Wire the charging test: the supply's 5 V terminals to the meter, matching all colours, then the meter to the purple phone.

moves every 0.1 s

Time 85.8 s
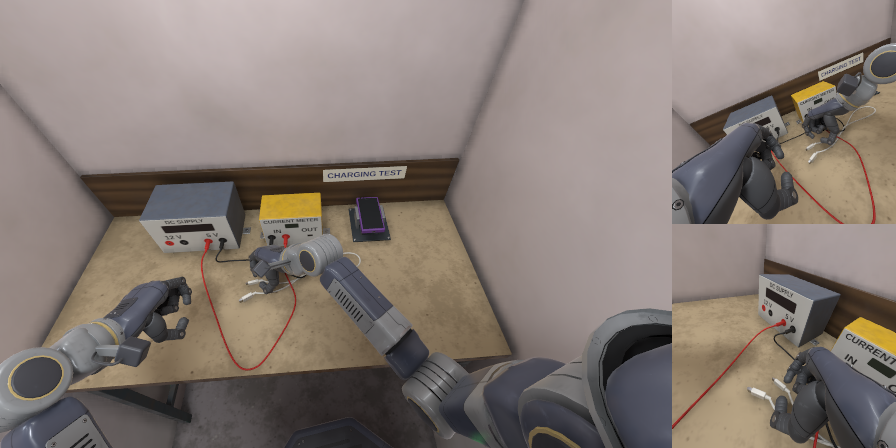C549 R454657342461589478443495582010t518529606i518565608m506544574r490540566l478539560e542630277 L432627309530593522506522403011t518471606i518435608m506456574r490460566l479461560e455632225

hold
L501499499
hold
hold
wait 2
L501501499
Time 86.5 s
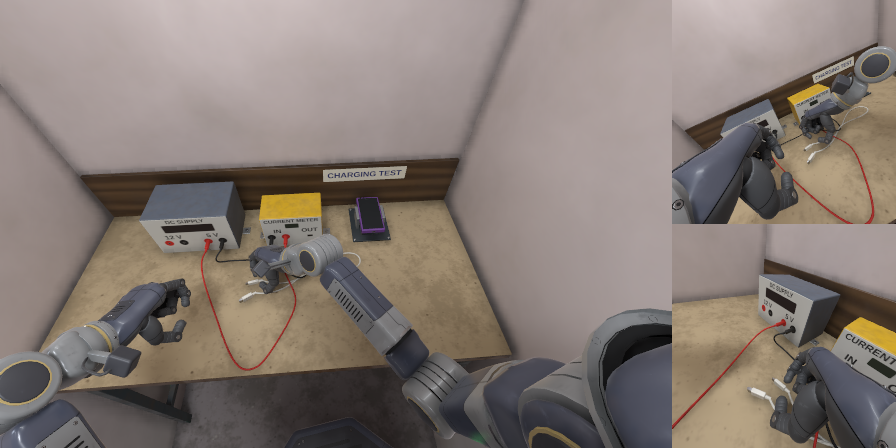C549 R454657342461589478443495582010t518529606i518565608m506544574r490540566l478539560e542630277 L432627309530593522503523403011t518471606i518435608m506456574r490460566l479461560e454632226

hold
hold
hold
R498506498
R495513495501501501500
R493518493
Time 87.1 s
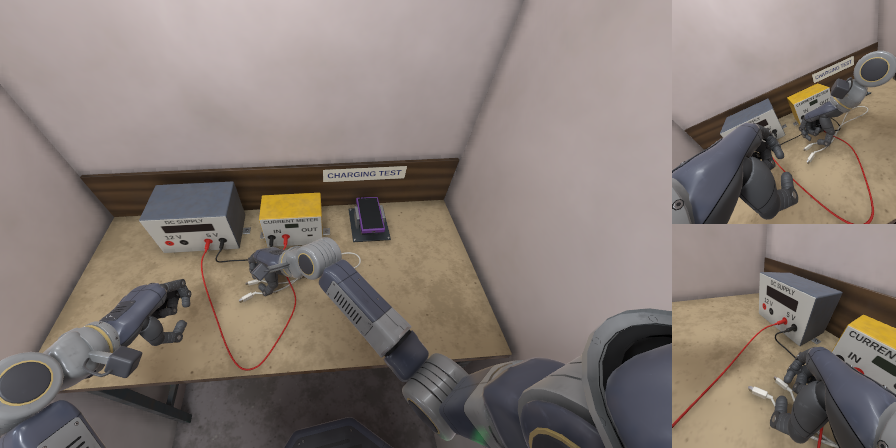C549 R453659342460589478443495582010t518529606i518565608m506544574r490540566l478539560e542630276 L432628309530593522503523403011t518471606i518435608m506456574r490460566l479461560e454632225

R492520492t500504500i500496500
R493517493t500505500i500495500
R495511495i500495500
R498505498i501495500
Ri501495500
